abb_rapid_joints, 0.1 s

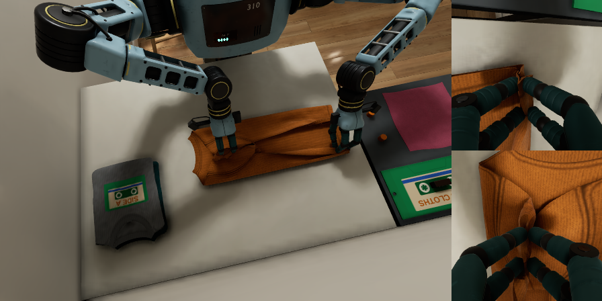R joints 131 32 -130 134 -101 58 100, 406 -105 55, 40 0 -92, -92 0 -40, 0, tips 18 -7 132, 19 9 131, -19 7 132, -19 -10 132. L joints 112 70 -123 132 -123 63 71, 474 244 38, 53 0 -85, 85 0 53, 0, tips 18 2 131, 19 -13 130, -19 -9 131, -19 7 132. Torso joints 559. Base. Camera 677 -139 754, -35 4 -93, 21 98 -4
T_ROB_R: MoveAbsJ [131.1,32.2,-129.5,134.4,-100.9,58.2,100.0], vmax, fine, tool0;
T_ROB_R: g_MoveTo 0.0;
T_ROB_R: Set_thumb [18.4,-6.5,131.7];
T_ROB_R: Set_index [18.6,9.1,131.5];
T_ROB_R: Set_middle [-18.6,6.6,131.5];
T_ROB_R: Set_ring [-18.6,-9.7,132.0];
T_ROB_L: MoveAbsJ [112.5,70.1,-122.6,132.0,-123.1,62.9,71.1], vmax, fine, tool0;
T_ROB_L: g_MoveTo 0.0;
T_ROB_L: Set_thumb [18.4,1.8,130.6];
T_ROB_L: Set_index [18.6,-13.2,130.4];
T_ROB_L: Set_middle [-18.6,-8.6,131.2];
T_ROB_L: Set_ring [-18.6,7.0,132.2];
Set_torso [559.0];
Set_base [0.0,0.0,0.0];

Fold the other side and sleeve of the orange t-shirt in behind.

T_ROB_R: MoveAbsJ [130.5,31.8,-129.8,135.4,-102.8,58.4,102.1], vmax, fine, tool0;
T_ROB_R: g_MoveTo 0.4;
T_ROB_R: Set_thumb [18.5,24.4,109.9];
T_ROB_R: Set_index [18.6,-34.2,95.7];
T_ROB_R: Set_middle [-18.6,-35.5,95.1];
T_ROB_R: Set_ring [-18.6,33.0,96.3];
T_ROB_L: MoveAbsJ [111.8,70.5,-122.4,132.5,-124.5,62.8,71.7], vmax, fine, tool0;
T_ROB_L: g_MoveTo 0.6;
T_ROB_L: Set_thumb [18.4,-26.2,109.8];
T_ROB_L: Set_index [18.6,28.1,99.7];
T_ROB_L: Set_middle [-18.6,33.5,95.7];
T_ROB_L: Set_ring [-18.6,-35.3,95.1];
Set_base [-0.1,0.0,0.0];
